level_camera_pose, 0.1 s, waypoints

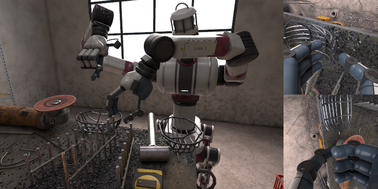R -178 98 590, -12 91 -40, -26 -42 -87, 0, tips 0 0 145, 23 11 109, 0 12 108, -23 11 109. L -68 204 475, -50 87 1, 84 49 -24, 29, tips 0 24 145, 23 -24 147, 0 -23 146, -23 -24 147. Camera 266, 0 28 96, 100 1 0
R456524398488591460474458413000t500500500i500500500m500500500r500500500 L483551369450587501584549476029t500500500i500500500m500500500r500500500

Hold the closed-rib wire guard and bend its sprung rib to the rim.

R456525397488591460474458413000 L488535372450587501584549476031t500501500i500499500m500499500r500501500
